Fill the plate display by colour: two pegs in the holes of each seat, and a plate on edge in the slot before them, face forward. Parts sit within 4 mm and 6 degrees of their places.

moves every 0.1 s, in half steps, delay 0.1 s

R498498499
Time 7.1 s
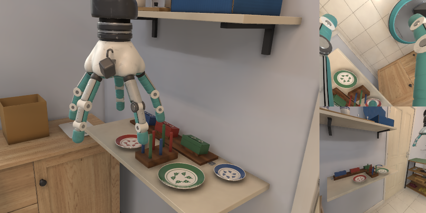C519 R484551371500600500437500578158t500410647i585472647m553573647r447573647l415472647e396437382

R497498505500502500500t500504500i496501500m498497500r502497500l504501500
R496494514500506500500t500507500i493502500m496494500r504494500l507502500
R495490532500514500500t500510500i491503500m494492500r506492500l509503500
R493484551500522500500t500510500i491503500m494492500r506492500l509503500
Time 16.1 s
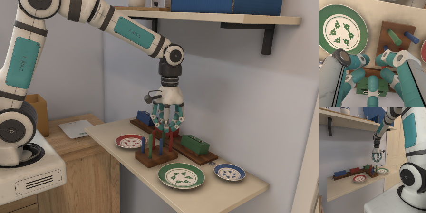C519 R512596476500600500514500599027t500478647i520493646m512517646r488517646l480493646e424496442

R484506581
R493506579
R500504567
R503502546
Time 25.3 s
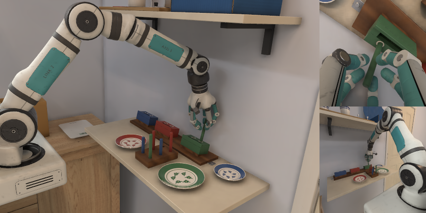C519 R550601503521596516466492594028t500478646i521493647m513517646r487518647l479493647e448509454

R456456483497518510500
R438482475495526513500
R425504470493532517500
R421514469492534518500
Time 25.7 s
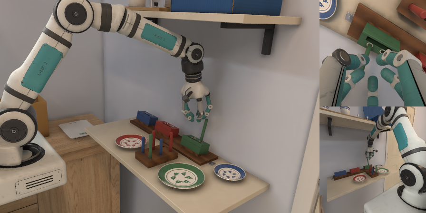C519 R539594499516598510481493598028t500478646i521493647m513517646r487518647l479493647e442504451

R422514470492532518500
R429512472493530517500
R435510473494528515500
R451508480496520511500
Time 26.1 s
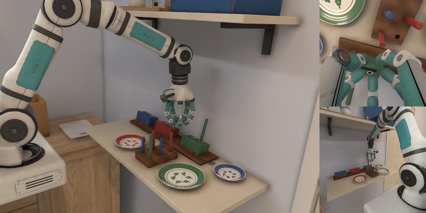C519 R523598493505600502505497600028t500478646i521493647m513517646r487518647l479493647e435500449

R469504486498512508500
R485502494497506505500
hold
hold
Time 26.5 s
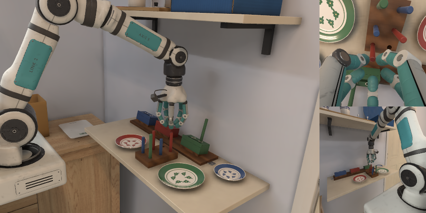C519 R517599491501600500513500599028t500478646i521493647m513517646r487518647l479493647e432499448

hold
R500508496502500501500
R500518496
R502534497
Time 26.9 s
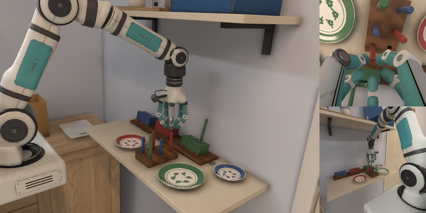C519 R517599491500600500513500599028t500478646i521493647m513517646r487518647l479493647e432499448

R501546498
R498554499
R497552498
R499538497
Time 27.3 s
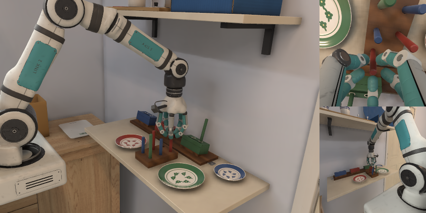C519 R518610491500600500513500599028t500478646i521493647m513517646r487518647l479493647e436501450

R499524497
R499512497
hold
hold
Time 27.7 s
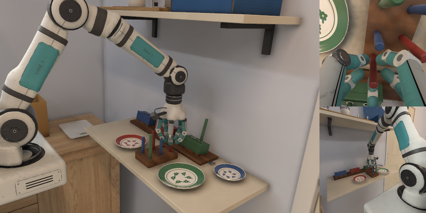C519 R518615490500600500513500599028t500478646i521493647m513517646r487518647l479493647e438502451

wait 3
R500496500
hold
R498498499
hold
hold
Rt500503500i497501500m498498500r502497500l503501500
Rt500505500i495502500m497496500r503495500l505501500
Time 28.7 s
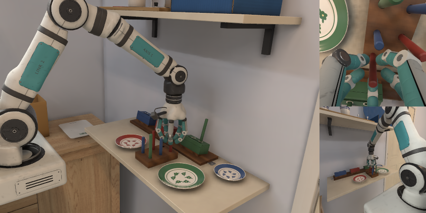C519 R518615491500600500513500599028t500478646i521493647m513517646r487518647l479493647e438502451

Rt500505500r503495500
Rt500505500i495502500m497496500r504495500l505502500
Rt500505500i495501500m497496500r504495499l505502500
Rt500505500i495501500m497496500r504495499l505502500
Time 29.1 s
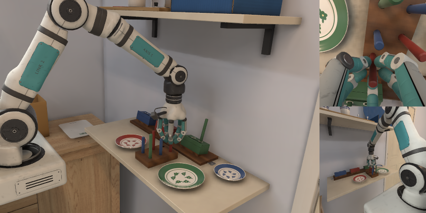C519 R518615491500600500513500599018t500483647i516495647m510514647r490513647l483494647e438502451

Rt500505500i495502500m497496500r504495500l506502500
Rt500505500i494502500m497496500r502498500l506502500
Rt500500499i499500499m499499499r500500499l506502499
Rt500503498i495501497m497496497r503495497l505501497
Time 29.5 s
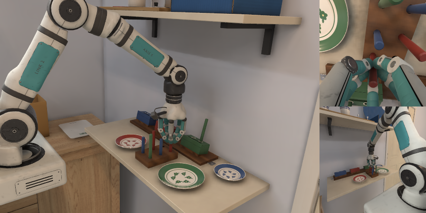C519 R518615491500600500513500599009t500488648i512496648m508511648r493510648l488496648e438502451

Rt500506496i491503494m494492494r507490494l509503494
Rt500510495i486505492m492489493r509487492l512504492
R499492497t500510495i486505492m492489493l513505492
R499478497l513504492
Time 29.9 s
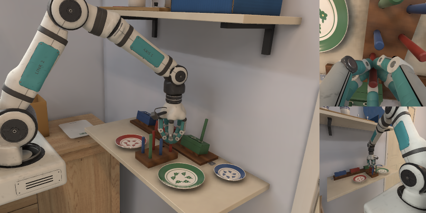C519 R518615491500600500513500599007t500488647i512496647m507510647r494509647l489497647e438502451

R498456499
R498436503i486504492m493489492
R494430522501494498500
R488438551501486498500
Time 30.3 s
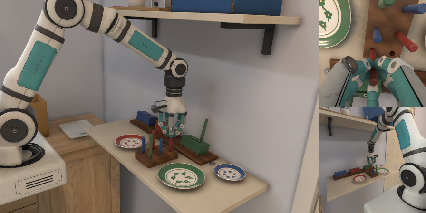C519 R518607491500600500513500599006t500488647i513498647m506510647r494508647l490497647e435501450

R482458578501478498500i485501491m495490493r508491493
R480480597502474497500
R477494605502472497500
R476500607502472497500
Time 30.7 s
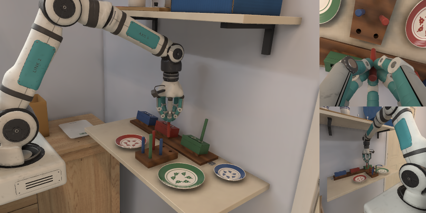C519 R515598503502600501502499600006t500487647i513498647m506509646r495508647l490497647e433501453

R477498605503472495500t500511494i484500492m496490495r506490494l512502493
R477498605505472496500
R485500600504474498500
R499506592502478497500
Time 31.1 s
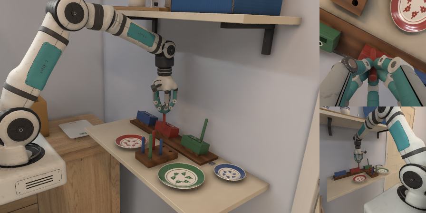C519 R510598530504600503478498598006t500487647i513497648m507509646r495508647l490497647e435504463

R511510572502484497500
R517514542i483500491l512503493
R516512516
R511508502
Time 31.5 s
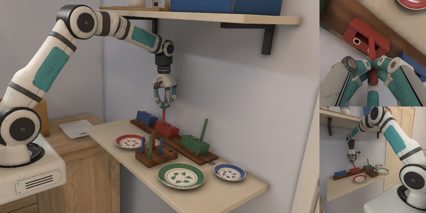C519 R511599546506600504467498594007t500488647i512497647m507510647r494509648l490497647e439511472

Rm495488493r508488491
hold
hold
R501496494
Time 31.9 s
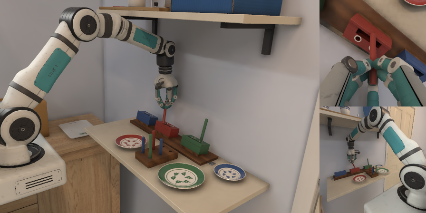C519 R512600547506600504467498594008t500488647i512497647m507510647r493510648l489498647e440512473

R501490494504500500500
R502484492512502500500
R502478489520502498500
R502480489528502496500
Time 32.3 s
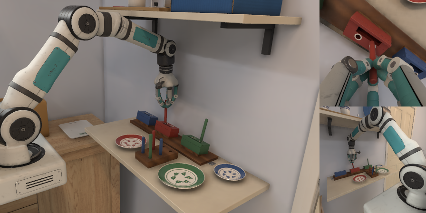C519 R513598547506599509467493594007t500488647i512497647m507509647r494509647l490497647e439511472

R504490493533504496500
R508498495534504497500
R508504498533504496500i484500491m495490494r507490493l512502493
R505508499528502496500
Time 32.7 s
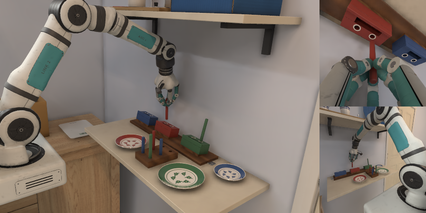C519 R514596547509594531469473591007t500488647i512497647m507509647r494509647l490497647e436505464

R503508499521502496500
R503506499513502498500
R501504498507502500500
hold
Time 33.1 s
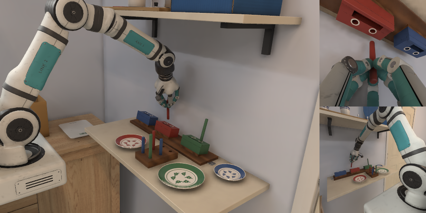C519 R515598547511589543470461587007t500488647i512496647m508509647r494509647l490497647e434503460

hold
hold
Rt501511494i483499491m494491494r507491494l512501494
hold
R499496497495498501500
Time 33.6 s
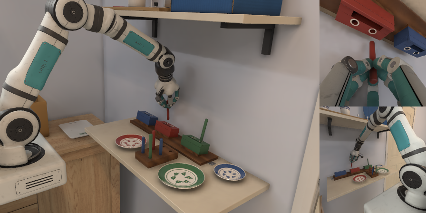C519 R515598547512589544470461587007t500488647i512496647m507509647r494509647l490497647e434503460

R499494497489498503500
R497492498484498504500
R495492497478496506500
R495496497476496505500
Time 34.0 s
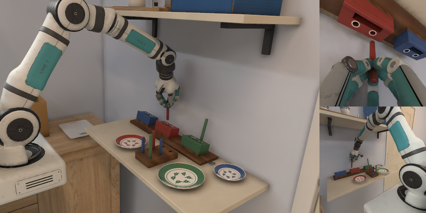C519 R514597547509592538470467589007t500488647i512496647m507509647r494509647l490497647e435504462

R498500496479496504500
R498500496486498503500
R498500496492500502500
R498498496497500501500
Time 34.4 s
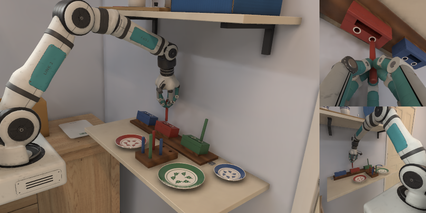C519 R514598547505597524468479592007t500488647i512496647m507509647r494509647l490497647e438507466

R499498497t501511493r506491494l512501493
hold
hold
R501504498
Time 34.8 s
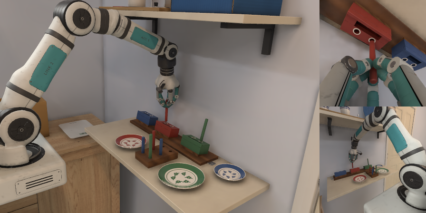C519 R513598547505597523468480593007t500488647i512496647m507509647r494509647l490497647e438507466

R500508500
R500512500
R499512497t501512494m495491494l511500494
R499510497
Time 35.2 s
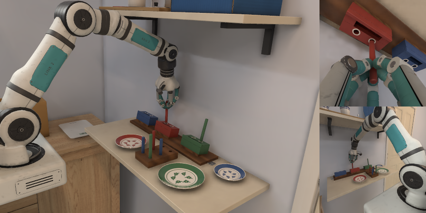C519 R514600547505597523468480593007t500488647i512496647m507509647r494509647l490497647e438508467

R498508496t501512494
Rt501512493i483500490r506491494
R499502497
R503502499501500498500
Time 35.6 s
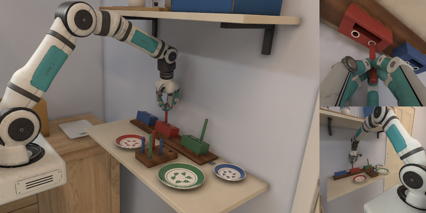C519 R513602547505597523468480593007t500487647i512496647m507509647r494508647l490496647e439508467

R506504501503500495500
R506508501505500496500t501512493
R504512500505500496500t501512493
R504518500503500495500t501512494
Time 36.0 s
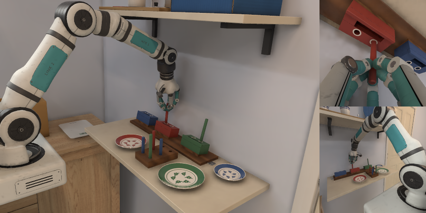C519 R514602548507597524468479592007t500488647i512496647m507509647r494509647l489496647e439508467

R503522499503500495500t501512494m496491495
R503522499503500495500t501512493i484500492
R501514498
R501504498504500498500
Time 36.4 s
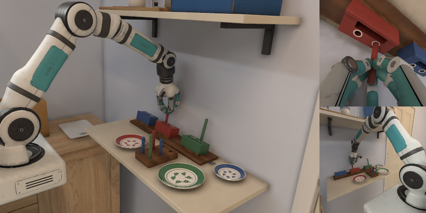C519 R515606548510596526467478592007t500488647i512496647m506509647r493509648l489496647e439509467

R501502498
hold
hold
Rt501506497i492500497m498495498r504495497l507500497
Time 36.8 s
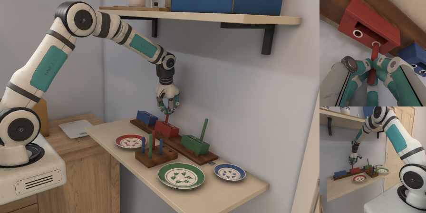C519 R515607548511596527467478592007t500488647i512497647m506509647r493509648l489496648e439508467

Rt500499500i499500500m500499500r500499500l501500500
Ri501500500m501500500r500501500l499500500
Rm501500499r500500499
Rt500499499i501499499m501501499r500500499l500500499
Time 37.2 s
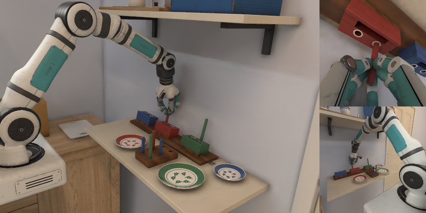C519 R516607549511595527467478592010t500486647i513497647m507510647r491510649l487496649e439508467

Rr500501499l499499499
Rt500495500i505498500m503504500r497504499l495498499
Rt500492500i509496500m505506500r495508498l492497499
Rm505506500
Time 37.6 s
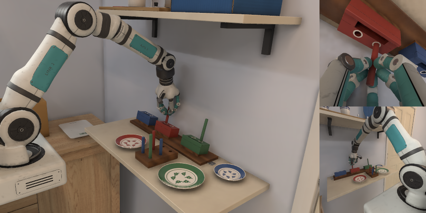C519 R516607549511595528467477592016t500483647i516496646m509513646r490513648l485495647e439508467

Ri504498500r497504500
Rt500499500r499501500
hold
R499492497
R499480497l501500500
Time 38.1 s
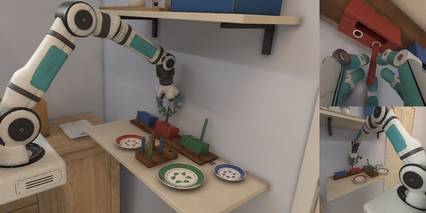C519 R516607549511595528467477592028t500478647i521493646m513518646r487518647l479493647e439508467

R500462493
R498444487497502501500
R491448464495506504500
R481472430491512507500
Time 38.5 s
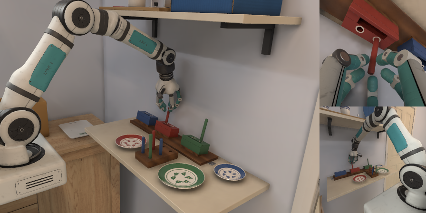C519 R515600547511596527467478592028t500478647i521493646m513518646r487518646l479493647e437507465

R474494406489516507500
R474502399486518508500
R474502399486518508500
R474504399485518510500
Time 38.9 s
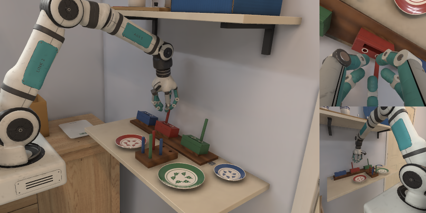C519 R511597530509598519478484596028t500478647i521493646m513518646r487518646l480493647e431501457

R474504399485518510500
R476504400485518510500
R474502406488518509500
R478502412489516507500
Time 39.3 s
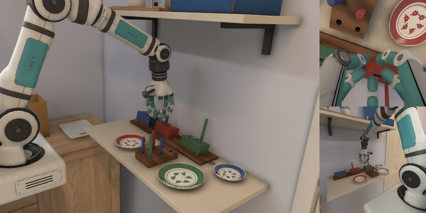C519 R505598509505600508492492599028t500478647i521493646m513518646r487518646l480493647e425497450

R482502429490512506500
R486500452492508505500
R492500474
R497500489497502501500
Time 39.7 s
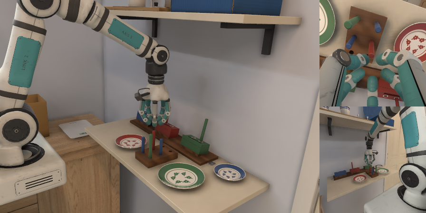C519 R501599494501600501502499600028t500478647i521493646m513518646r487518646l480493647e421495445

hold
hold
hold
R498506499
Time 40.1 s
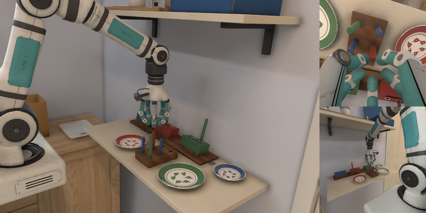C519 R501599493500600500503500600028t500478647i521493646m513518646r487518646l480493647e421495445

R498516499
R499534497
R499546497
R499554497
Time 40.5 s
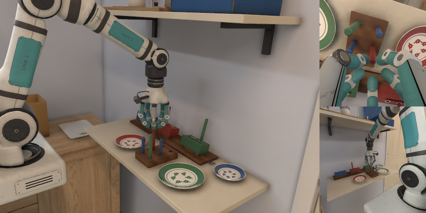C519 R501603493500600500503500600028t500478647i521493646m513518646r487518646l480493647e422496446

R499550497
R499538497
R499524497
R497512498
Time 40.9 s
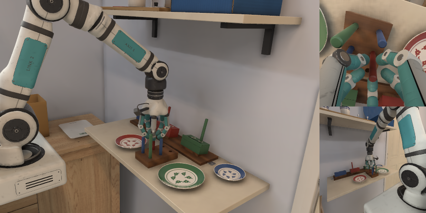C519 R501613493500600500503500600028t500478647i521493646m513518646r487518646l480493647e426497448

hold
hold
hold
Rt500504500i497501500m498497500r502498500l504501500
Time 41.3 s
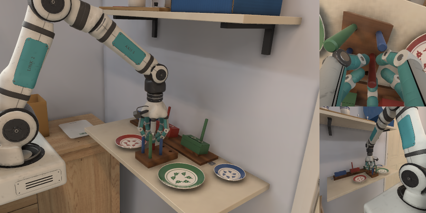C519 R500615493500600500503500600028t500478647i521493646m513518646r487518646l480493647e427497448

Rt500505500i496501500m497496500r503496500l505502500
Rt500505500i496501500l505502500
R499498497t500505500i496502500m497496500r503496500l506502500
Rt500505500i496502500m497496500r503496500l506502500
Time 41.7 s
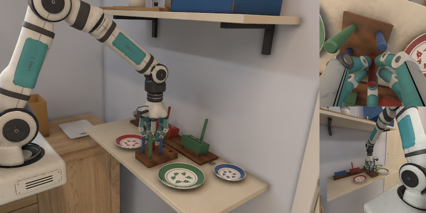C519 R501615493500600500503500600020t500482647i518494646m511515647r489515647l483494647e427497448

Rt500505500i495502500m497496500r503496500l506502499
Rt500505500i495501500m497496500r503496500l506502499
Rt500505500i495501500m497495500r503496500l506502500
Rt500500499i495502499m500499499r504495499l501500499
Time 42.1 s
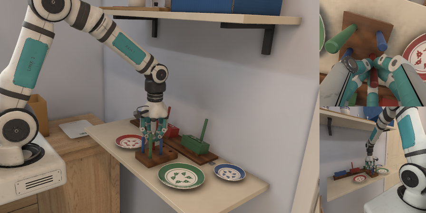C519 R501615493500600500503500600010t500488647i514496647m508511647r492511647l489496647e427497448

Rt500503499i497501499m498497498r502497499l504501498
Rt500507497i493502496m495493495r504494496l508503495
Rt500510495i489503493m492489493r507491493l513505492
Rt500511494i487504492m491487492r508489492l515505491
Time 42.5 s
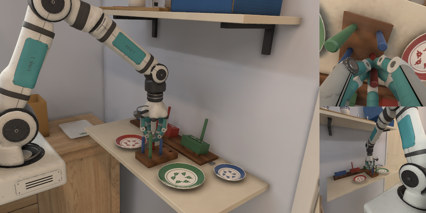C519 R501615493500600500503500600008t500489648i512496648m508511647r493510648l490496648e427497448

Ri487504492r508489492
R499492497
R499480497
R499462497
R500442500
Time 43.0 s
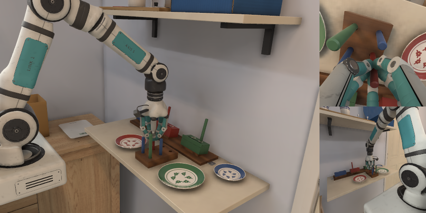C519 R501613493500600500503500600007t500490647i512496647m507510647r493509647l490497647e426497448

R504430509500498500500
R509428528501492498500
R518444552501486498500
R525468575501482498500
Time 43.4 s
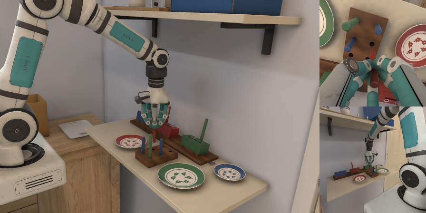C519 R502600496501600500500500600007t500490647i512496647m507510647r493509647l490497647e422496446

R530490590504478498500
R533498594505476496500
R533498594503476495500
R532498596503476495500
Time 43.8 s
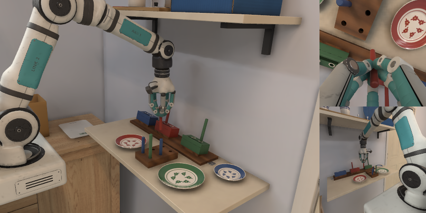C519 R508596514503600502485499599007t500490647i512496647m507510647r493509647l491497647e430500455

R533502589503478495500
R535512574504482498500
R531516553504488498500
R524516530
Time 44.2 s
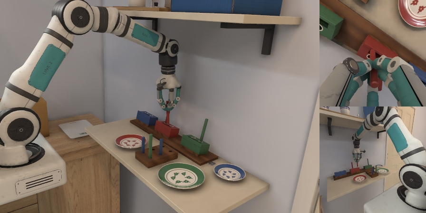C519 R515597533505600503469498595007t500490647i512496647m507510647r493509647l491497647e439508466

R513510513
R506504501m492487491r508490492l513504492
hold
hold
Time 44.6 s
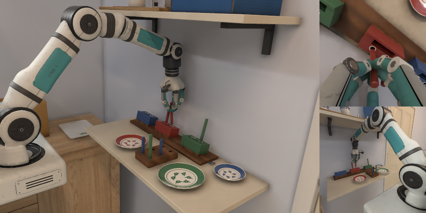C519 R519600538505600504467498594007t500490647i512496647m507510647r493509647l491497647e442511469

hold
R499504495
R497510493
R499512495
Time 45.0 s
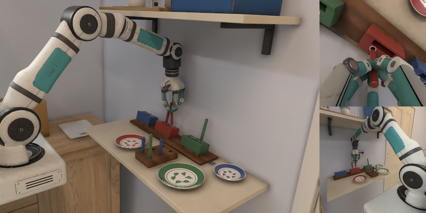C519 R519600538505600505467497594007t500490647i512496647m507510647r493509647l490497647e442511469

R499510497
R499510497
R499508497
hold
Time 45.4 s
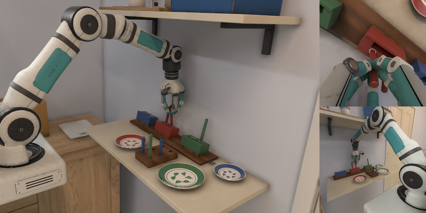C519 R519603538505600505467497594007t500490647i512496647m507510647r493509647l490497647e442512469

R499500497501500498500
R503502499504500493500
R506502501508500491500t500510494r507491493l513503492
R508504502509500489500
